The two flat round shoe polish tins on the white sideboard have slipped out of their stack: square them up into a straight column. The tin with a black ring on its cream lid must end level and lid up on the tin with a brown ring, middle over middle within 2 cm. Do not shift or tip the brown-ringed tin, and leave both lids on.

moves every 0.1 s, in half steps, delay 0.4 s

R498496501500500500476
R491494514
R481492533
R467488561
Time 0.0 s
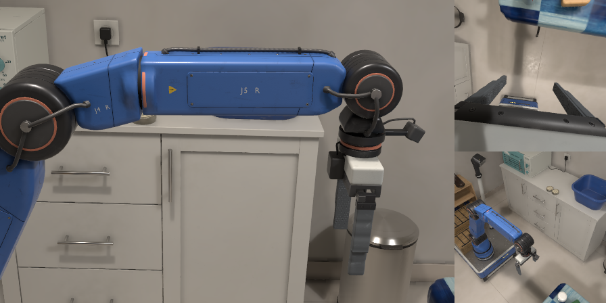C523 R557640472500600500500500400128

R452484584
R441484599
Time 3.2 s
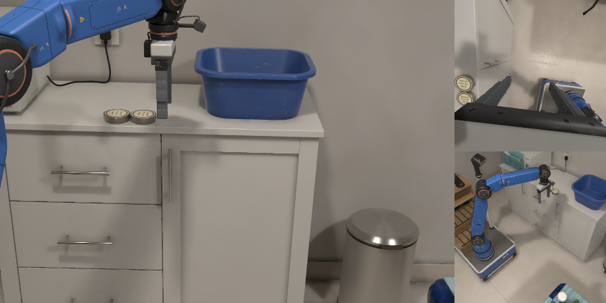C523 R468630612500600499500499400104

R466508611
R470510611
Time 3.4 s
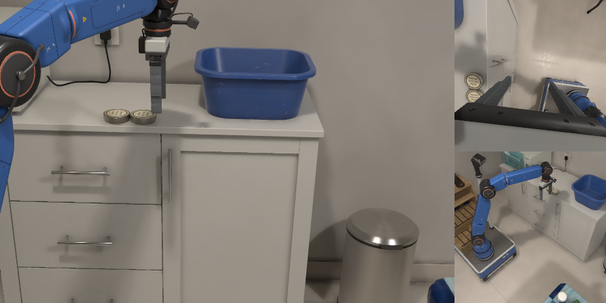C523 R463631623500600499500499400104

R474514609
R479518611
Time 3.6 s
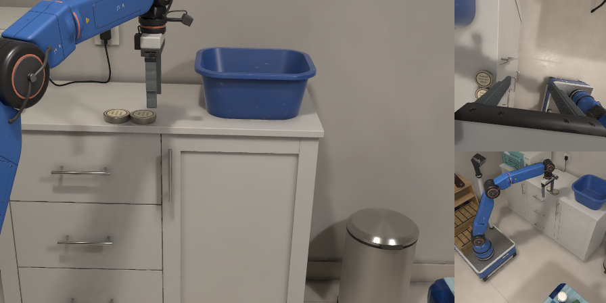C523 R459631634500600499500499400104

R482522611
R488526601
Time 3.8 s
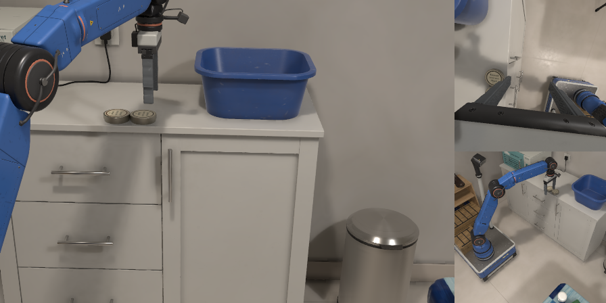C523 R456633646500600499500499400104

R492528583
R498524560
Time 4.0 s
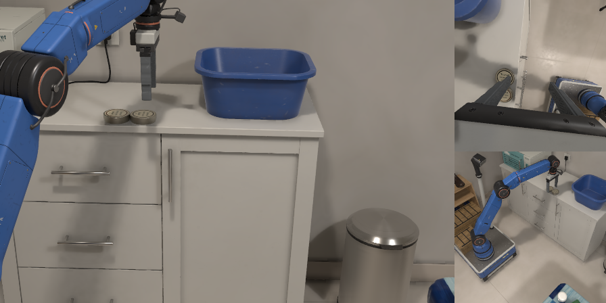C523 R453635657500600499500499400104

R499520541
R498510522
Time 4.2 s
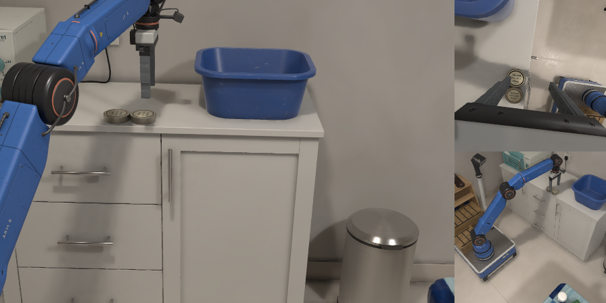C523 R452637668500600499500499400104

R498502508
hold
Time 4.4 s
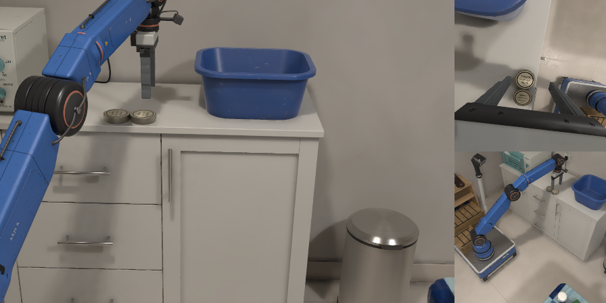C523 R451640676500600499500499400104

hold
hold
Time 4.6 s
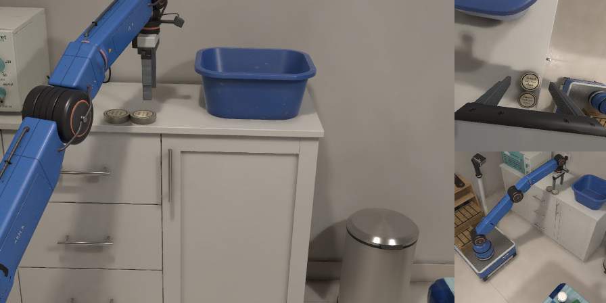C523 R451643680500600499500499400104

hold
hold
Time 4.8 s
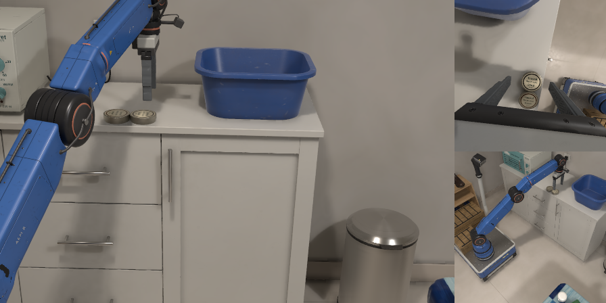C523 R451643680500600499500499400104

R498492496
R497492495
hold
R498494496
hold
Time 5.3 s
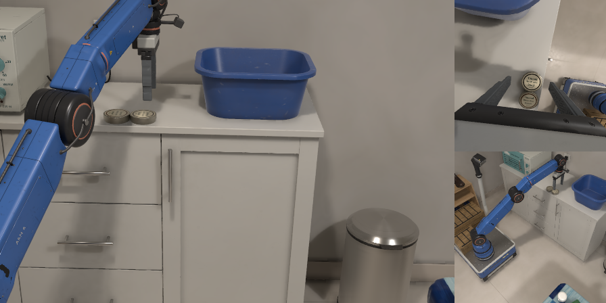C523 R451643680500600500500500400104

hold
R488514495
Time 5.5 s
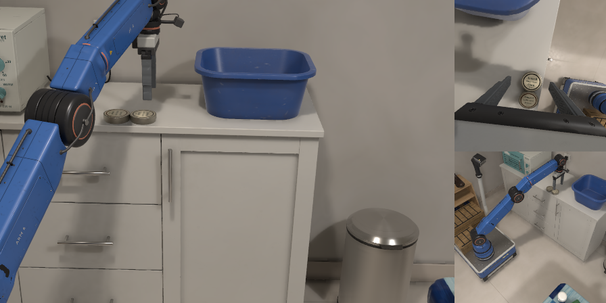C523 R451643680500600500500500400104

R480534492
R476548488
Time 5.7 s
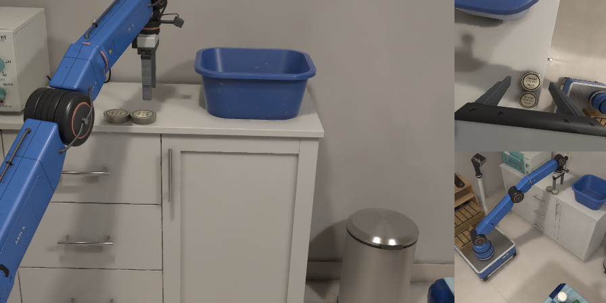C523 R451643680500600500500500400104

R481556490502500499500
R486556491
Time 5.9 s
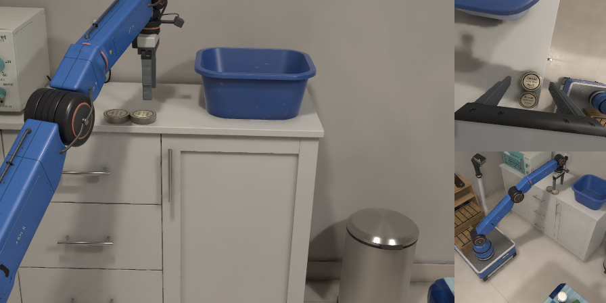C523 R451643680500600500500500400104

R491548496
R497536499
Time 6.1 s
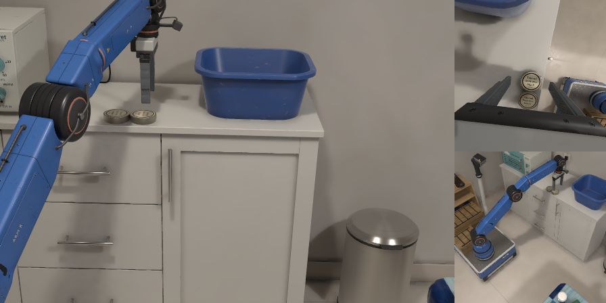C523 R449646679500600499500499400104

R497524499
hold
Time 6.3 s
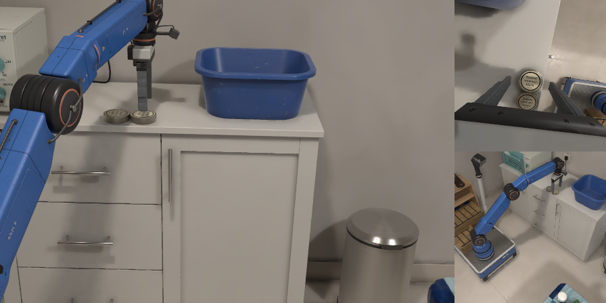C523 R448652679500600499500499400104

hold
R499496498
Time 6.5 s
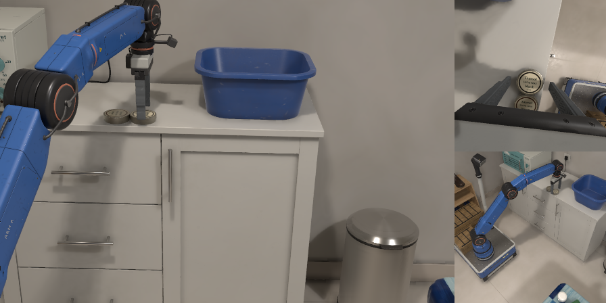C523 R447658678500600500500500400104

R499496498500500500461
hold
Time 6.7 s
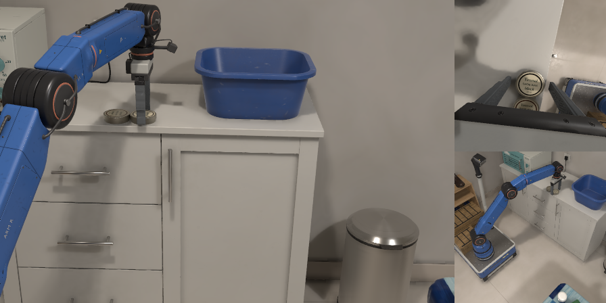C523 R447661678500600500500500400104

hold
hold
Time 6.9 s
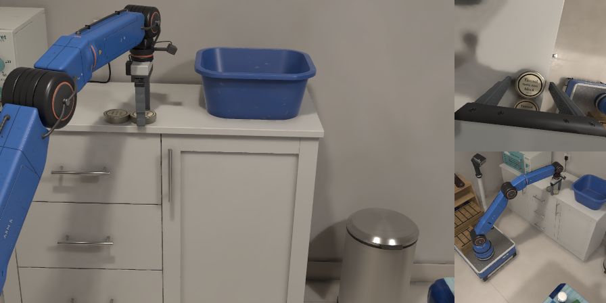C523 R447661678500600500500500400104

hold
hold
hold
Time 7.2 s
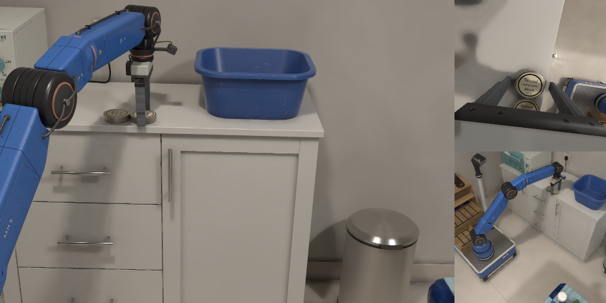C523 R447662678500600500500500400104

hold
R499490498
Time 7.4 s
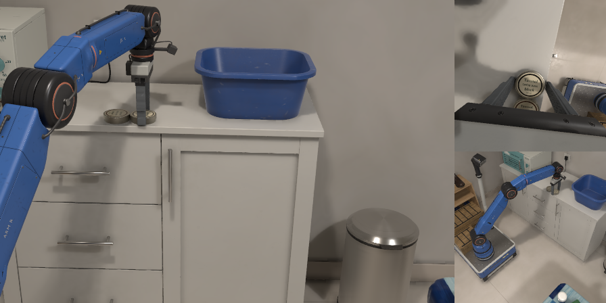C523 R447662678500600500500500400078

R499478498
R501466497
R499460498
R499462498
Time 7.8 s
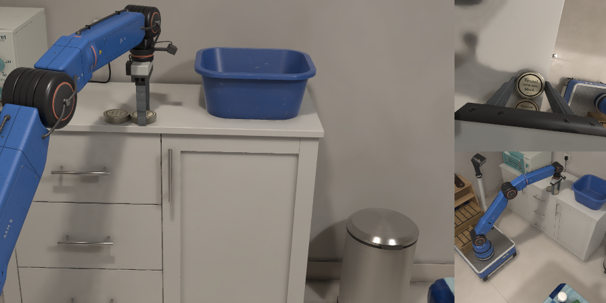C523 R447662678500600500500500400078

R497470499
R499478498
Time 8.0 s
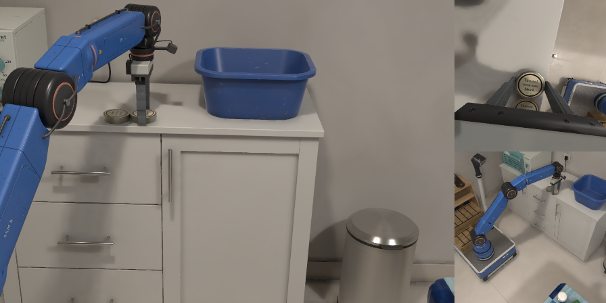C523 R447660678500600500500500400078

hold
hold
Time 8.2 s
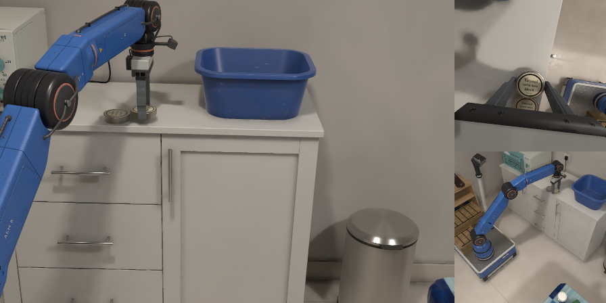C523 R447657678500600500500500400078

hold
hold
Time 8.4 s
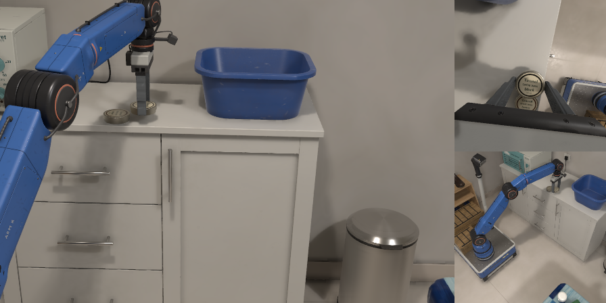C523 R447654678500600500500500400078

hold
R497496499
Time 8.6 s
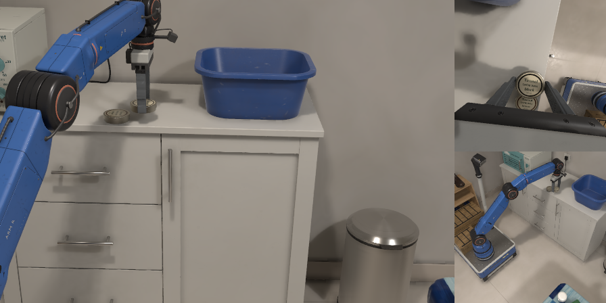C523 R447653678500600500500500400078

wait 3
R480494497
R461492498
R439490501
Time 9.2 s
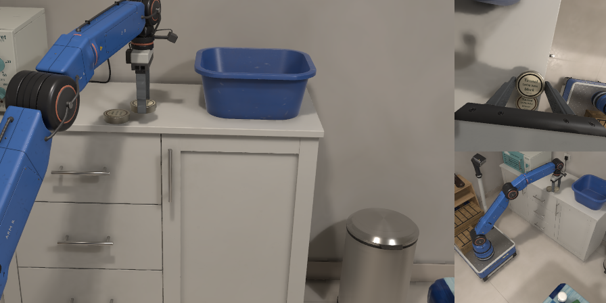C523 R447653678500600500500500400078

R430492501
R432498500
R440500498
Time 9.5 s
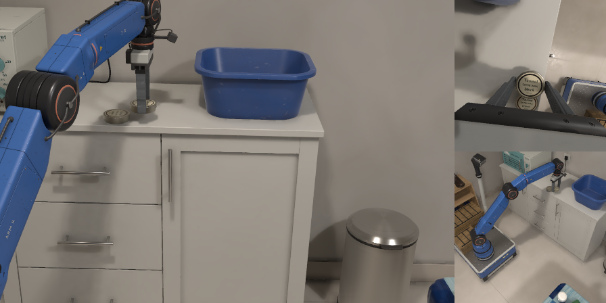C523 R446653678500600500500500400078

R456504498
R470508500
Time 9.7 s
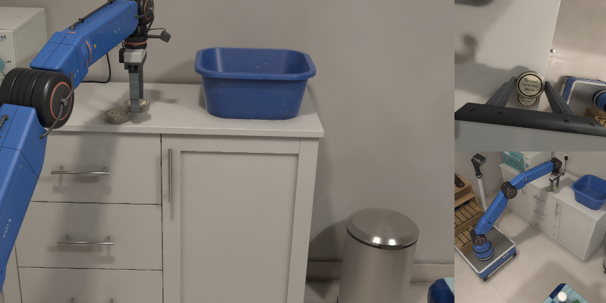C523 R441653678500600500500500400078

R486512499
R495512498
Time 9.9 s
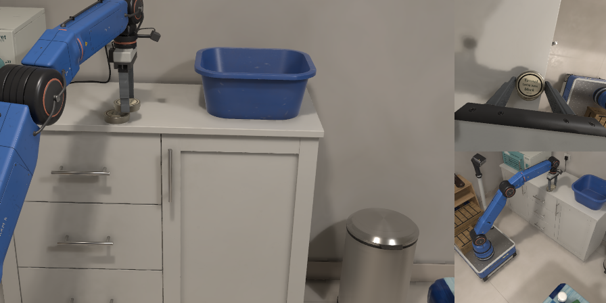C523 R434653678501600500500500400078

hold
hold
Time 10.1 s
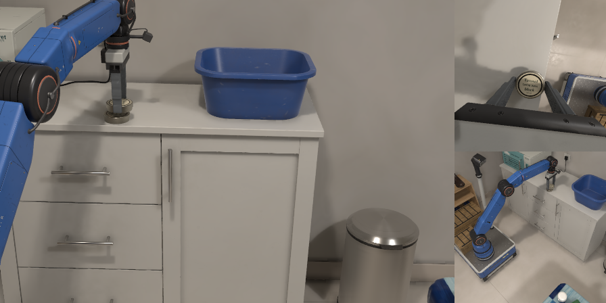C523 R429653678501600500500500400078

hold
R497498499500500500526
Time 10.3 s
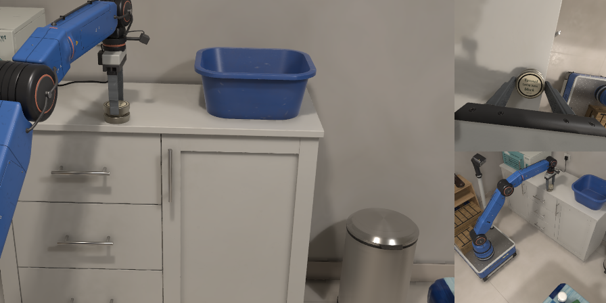C523 R427655678500600500500500400078

hold
hold
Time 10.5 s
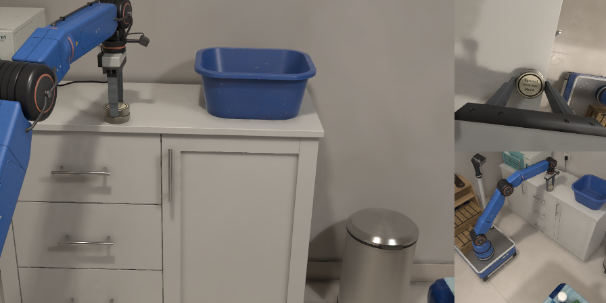C523 R427656678500600500500500400078

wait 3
R498484496
R500468496
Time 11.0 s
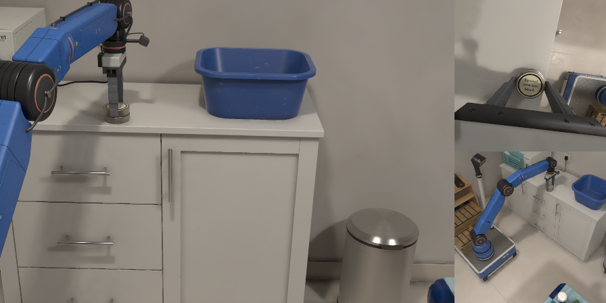C523 R427656678500600500500500400078

R501446493
R501430486
